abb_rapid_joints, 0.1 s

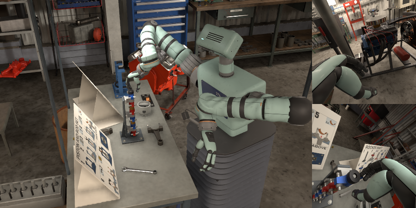R joints 139 91 -113 140 -137 125 -95, 379 -311 291, 1 0 -100, 47 -88 0, 33, tips 13 18 104, 20 63 106, 6 62 106. L joints 145 90 -120 131 -144 121 -64, 451 342 336, 47 -1 -88, -1 -100 1, 38, tips 13 -14 105, 20 -65 105, 5 -64 106. Torso joints 218. Base. Camera 956 972 1074, -41 -74 -53, -87 49 -2
T_ROB_R: MoveAbsJ [138.9,91.0,-112.8,139.7,-137.1,124.7,-94.8], vmax, fine, tool0;
T_ROB_R: g_MoveTo 32.6;
T_ROB_R: Set_thumb [13.2,17.8,104.5];
T_ROB_R: Set_index [20.1,63.5,105.9];
T_ROB_R: Set_middle [5.5,62.4,105.7];
T_ROB_L: MoveAbsJ [144.7,89.7,-120.1,131.0,-144.1,121.0,-63.6], vmax, fine, tool0;
T_ROB_L: g_MoveTo 38.0;
T_ROB_L: Set_thumb [13.0,-13.8,104.7];
T_ROB_L: Set_index [20.1,-64.6,105.4];
T_ROB_L: Set_middle [5.1,-64.3,105.8];
Set_torso [218.0];
Set_base [0.0,0.0,0.0];

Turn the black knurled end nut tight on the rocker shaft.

T_ROB_R: MoveAbsJ [136.6,89.4,-113.5,134.2,-137.9,122.0,-97.1], vmax, fine, tool0;
T_ROB_R: g_MoveTo 30.6;
T_ROB_R: Set_thumb [12.8,17.7,104.5];
T_ROB_R: Set_index [20.0,60.0,105.1];
T_ROB_R: Set_middle [5.2,60.3,105.1];
T_ROB_L: MoveAbsJ [143.9,89.2,-120.1,130.0,-143.9,120.1,-63.5], vmax, fine, tool0;
T_ROB_L: g_MoveTo 38.1;
T_ROB_L: Set_index [20.1,-63.8,105.3];
Set_base [-0.6,0.0,0.0];
